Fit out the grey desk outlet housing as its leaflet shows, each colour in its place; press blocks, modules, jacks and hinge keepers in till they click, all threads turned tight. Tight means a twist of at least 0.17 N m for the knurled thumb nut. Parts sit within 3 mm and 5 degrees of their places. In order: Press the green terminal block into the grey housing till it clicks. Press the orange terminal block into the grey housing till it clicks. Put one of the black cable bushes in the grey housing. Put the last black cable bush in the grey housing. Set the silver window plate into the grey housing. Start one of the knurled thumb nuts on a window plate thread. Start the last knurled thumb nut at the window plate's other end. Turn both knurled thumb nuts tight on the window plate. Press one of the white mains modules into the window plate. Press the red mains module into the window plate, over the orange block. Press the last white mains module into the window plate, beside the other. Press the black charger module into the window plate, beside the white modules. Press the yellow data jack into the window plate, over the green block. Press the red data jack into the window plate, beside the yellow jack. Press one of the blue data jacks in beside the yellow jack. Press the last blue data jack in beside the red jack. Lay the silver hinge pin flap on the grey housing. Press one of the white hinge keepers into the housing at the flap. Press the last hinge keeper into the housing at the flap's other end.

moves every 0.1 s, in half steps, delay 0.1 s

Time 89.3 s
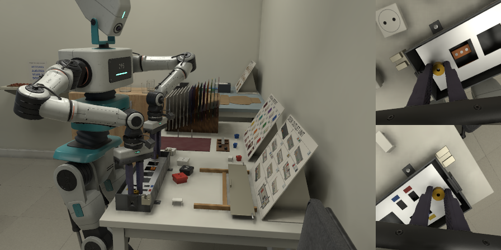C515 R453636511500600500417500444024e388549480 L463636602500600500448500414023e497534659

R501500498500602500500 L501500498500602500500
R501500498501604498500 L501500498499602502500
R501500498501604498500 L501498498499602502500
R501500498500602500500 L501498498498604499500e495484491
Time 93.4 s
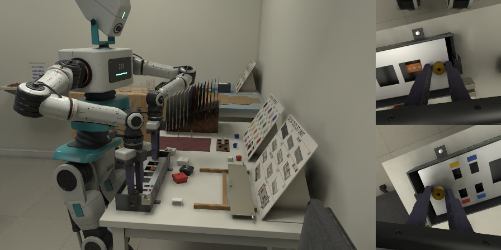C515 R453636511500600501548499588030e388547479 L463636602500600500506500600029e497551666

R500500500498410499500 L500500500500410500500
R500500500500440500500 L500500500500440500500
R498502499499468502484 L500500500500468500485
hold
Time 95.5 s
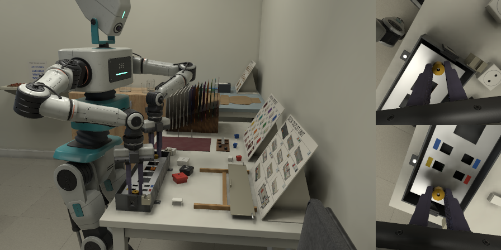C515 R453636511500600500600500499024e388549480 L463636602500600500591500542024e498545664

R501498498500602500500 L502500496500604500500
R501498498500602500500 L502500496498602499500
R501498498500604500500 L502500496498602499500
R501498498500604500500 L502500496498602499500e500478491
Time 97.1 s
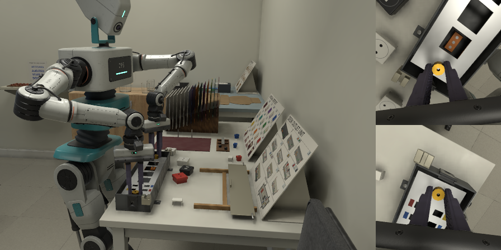C515 R453636511500600500401500490024e387550480 L463636602500600500414500448024e497531657

R501498498500602500500 L501498498499602502500
R501498498500580500500e501496498 L501498498500580500500e496488494
R501498498500538500500 L501498498500538500500
hold
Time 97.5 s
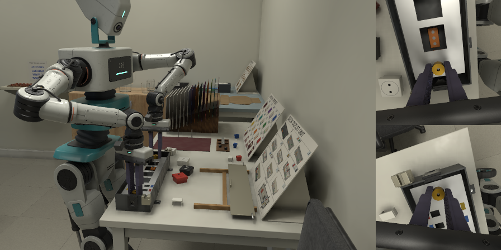C515 R453637511500600500418500557024e387550480 L463636602500600500401499517024e496529656

hold
R501498498500500500510 L501498498500500500510
R501498498500500500506 L501498498500500500506
hold
hold
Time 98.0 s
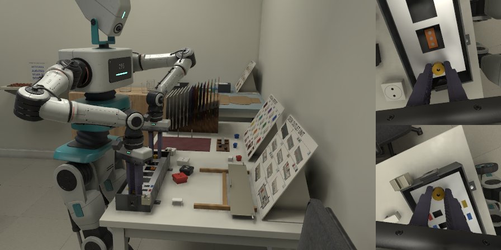C515 R453637511500600500421500561024e388550480 L463636602500600500402499521024e496529656

hold
L500500500
R499500502500492500500 L500502500500492500500
R499500502500454500500 L499502502500454500500
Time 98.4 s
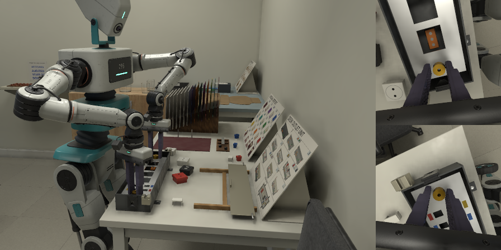C515 R453636511500600500421500561030e387550480 L463636601500600500402500521030e496529656

R500500500500414500500 L499500502500414500500
R500500500500396500500 L500498500500396500500e502508505
R500500500500392500500 L500500500500392500500
R500500500500392500500 L500500500500392500500
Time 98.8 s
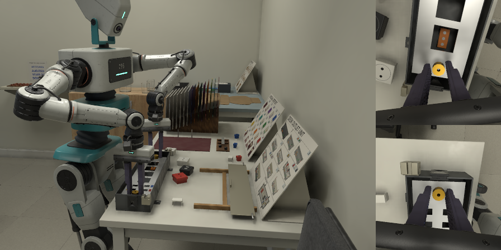C515 R453636511500600500400500501030e387550480 L463636602500600500409500458030e497531657

R500500500500392500500 L500500500500392500500e502508505
R500500500500392500500 L500500500500392500500
R500500500500392500500 L498500499500392500500
R500500500500392500500 L500500500500392500500
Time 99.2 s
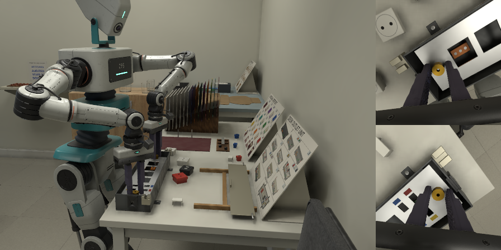C515 R453636511500600500424500435030e388549480 L463636602499600500460499409030e497533659

R500500500500392500500 L502500501500392500500
R500500500500392500500 L500500500500392500500e500514504
R500500500500392500500e501492498 L500500500502394501500
R500500500500392500500 L500500500502394501500
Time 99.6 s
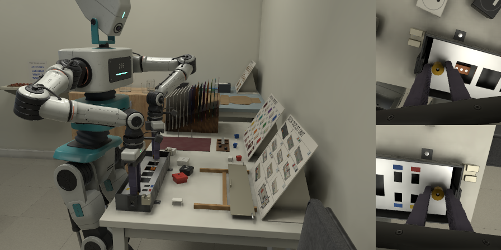C515 R453636511500600500507500400030e388549480 L463636602500600499549500413030e498537661

R502498501501392498500 L500500500500392500500
R499502502500392500500 L500502500500392500500
R500500500500392500500 L500500500500392500500
R500500500500392500500 L500500500500392500500e500514504
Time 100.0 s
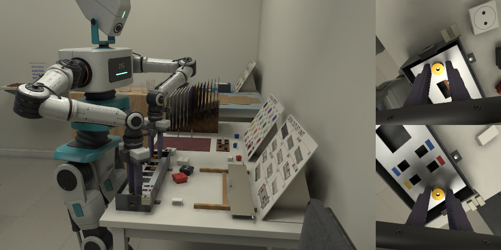C515 R453636511501600500571500430030e388548480 L463636602500600499594500466030e498541662

R501500498500392500500e503494499 L500500500502392501500
R498500499500392500500 L500500500502392501500
R500498500498392499500 L500500500500392500500
R500500500498392499500 L500500500500392500500
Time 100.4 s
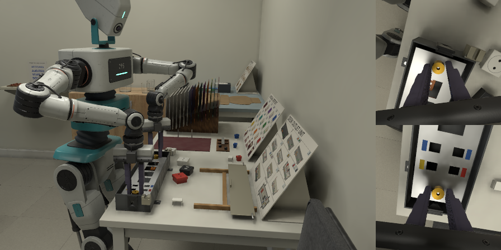C515 R453636511501600501600499505030e388548479 L463636602500600500589500546030e498544663

R500500500500392500500 L500500500500394500500
R500500500499394502500 L500502500500394500500e498520508
R500500500499394502500 L500500500500392500500
R500500500500392500500 L500500500500392500500
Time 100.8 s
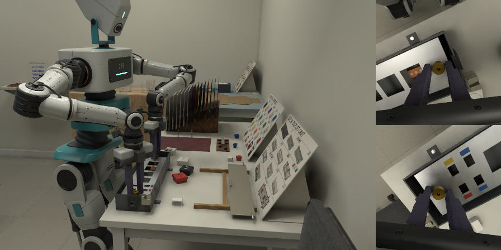C515 R453636511500600500557500582030e388548479 L463636602500600500517500599030e497551666

R500500500500396500500e503492499 L500500500500398500500e497522507
R500500500498424499500 L500500500500424500500
R500500500498456499484 L500500500500456500484
R498502499500480500500 L500500500500480500500
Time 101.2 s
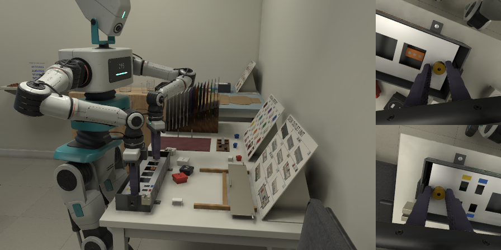C515 R453636511501600500498500600030e389547479 L463636602500600500457500590030e497554667

hold
R500500500
hold
hold
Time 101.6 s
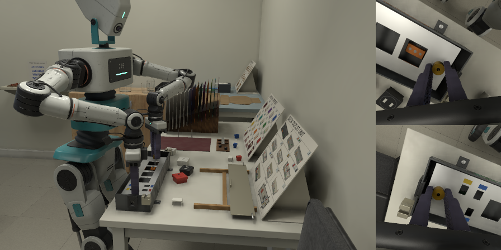C515 R453636511501600500489500599024e388547479 L463636602500600501449499586023e497555667

R501500498500506500500 L501500498498508499500
R501500498500542500500 L501500498498544499500
R501500498500582500500 L501500498498582499500e503478490
R501500498500600500500 L501500498500600500500
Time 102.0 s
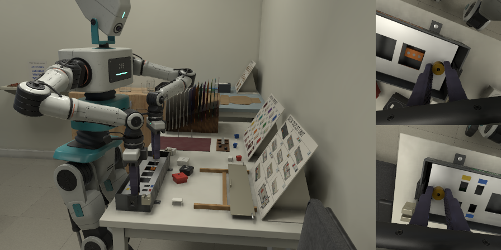C515 R453636511501600500521500598024e388547479 L463636602500600501479499598023e497553667

R501500498500604500500 L501500498500602500500
R501500498500604500500 L501500498498602499500e503474493
R501500498502602501500 L501500498498602499500
R501498498502602501500 L501500498500602500500
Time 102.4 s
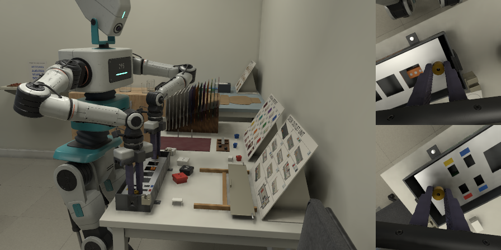C515 R453636511500600500578500562024e388548479 L463636602500600500545500589023e497549665

R501498498500602500500e498496499 L501500498500602500500
R501498498500602500500 L501500498500602500500
R501498498500602500500 L501500498500602500500
R501498498500602500500 L501500498500602500500e503476495
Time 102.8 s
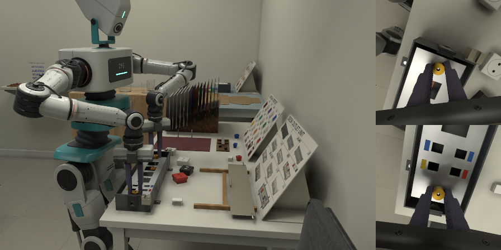C515 R453636511500600500599500489024e388548479 L463636602500600500595500532023e498545663

R501498498500604500500e500500500 L501500498500602500500
R501498498500604500500 L501500498500602500500
R501498498500602500500 L501500498500604500500
R501498498500602500500 L501498498499604502500
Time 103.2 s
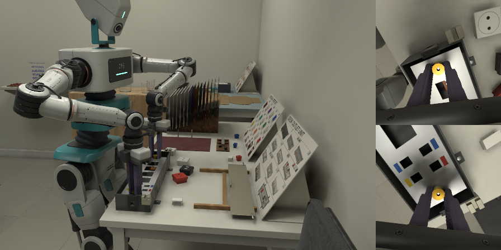C515 R453636511500600500555500417024e388548480 L463636602500600500585500447023e498539661

R501498498500602500500 L501498498499602502500
R501498498500602500500 L501498498498602499500e499478493
R501498498500602500500 L501498498498602499500
R501498498500604500500 L502498496498602499500
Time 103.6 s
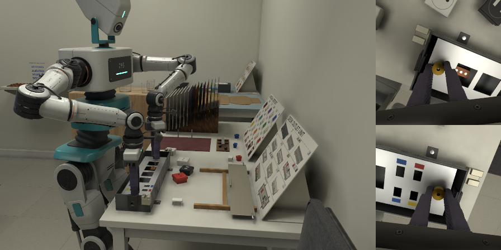C515 R453636511500600500490500400024e388549480 L463636602500600500532500405023e498537660

R501498498501604498500 L502498496498602499500
R501498498501602498500 L502498496498602499500
R501498498500602500500 L502498496498602499500
R501498498500602500500 L502498496498604499500
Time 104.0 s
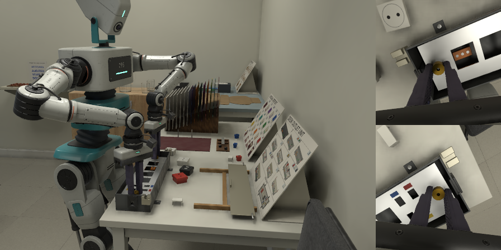C515 R453636512500600500423500436024e387549480 L463636602500600500457500410023e497534659

R501498498500602500500 L502498496497604501500e496482494
R501498498500602500500e501498498 L502498496497602501500
R501498498500604500500 L502498496498602499500
R501498498501604498500 L502498496498602499500
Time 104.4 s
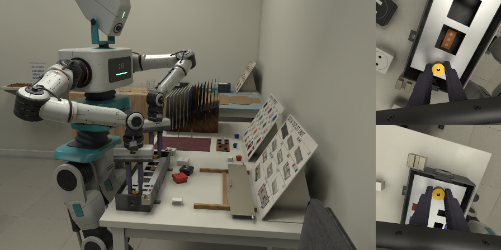C515 R453637512500600500402500519024e388550480 L463636602500600500403500476023e496530656

R501498498501596498500 L502498496498596499500
R501498498500558500500 L502498496497560501500
R501498498500520500500
hold
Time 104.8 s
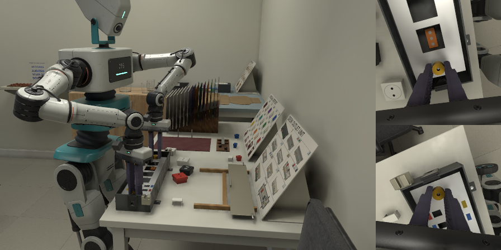C515 R453637512500600500420500560024e387551480 L463636602499600500402499522023e496529656

L502498496500500500500
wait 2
R501498498500498500510 L502498496498498499510
R501498498500498500506 L502498496498498499506
hold
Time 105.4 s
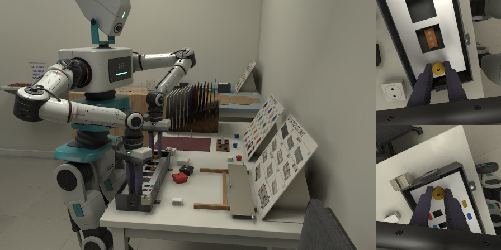C515 R453637512500600500421500561024e387551480 L463636602500600500402500522023e496529656

hold
hold
L499500502
R499500502500492500500 L499500502500492500500
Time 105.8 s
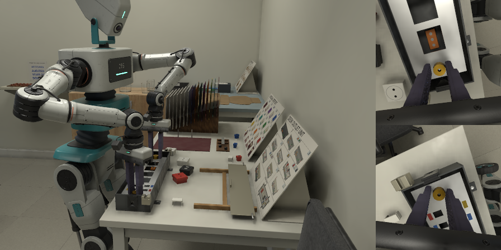C515 R453636511501600500420500561030e387550480 L463636601500600500402500522029e496529656

R500500500500454500500 L499500502502454501500
R500500500500414500500 L500500500502414501500e500506500
R500500500500396500500e501492498 L500500500500396500500
R500500500500392500500 L500500500500392500500
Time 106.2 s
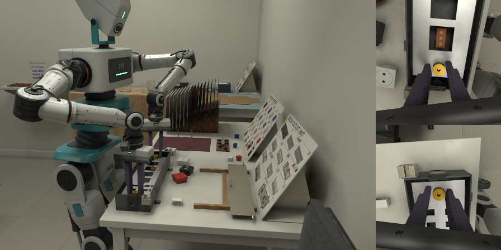C515 R453636511500600500401500511030e387550480 L463636602499600500405500468029e496530657

R500500500498392499500 L500500500500392500500
R499500502498392499500 L500500500500392500500
R500500500500392500500 L498500499500392500500e502510505
R500500500500392500500 L498500499500392500500
